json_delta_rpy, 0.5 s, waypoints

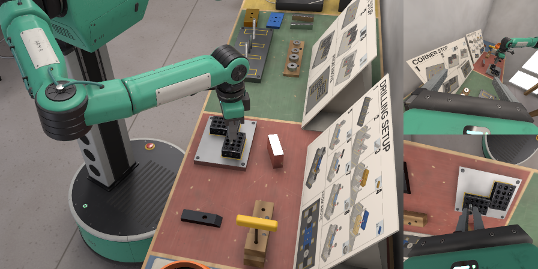R 600 -100 88, 1 -1 -100, -68 73 -2, 12. L 468 434 332, 66 -68 -33, -71 -70 2, 110. Base. Camera 1074 -786 886, -46 55 -69, 80 59 -7

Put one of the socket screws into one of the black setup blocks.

{"right": {"position": {"x": 1.4, "y": 0.9, "z": -8.0}, "rotation": {"roll": 0.1, "pitch": 0.0, "yaw": -0.6}, "grip": 0.00}, "left": {"position": {"x": 0.0, "y": -0.5, "z": 0.2}}, "base": {"forward": 0.0, "left": -0.1, "turn_left": 0.0}}
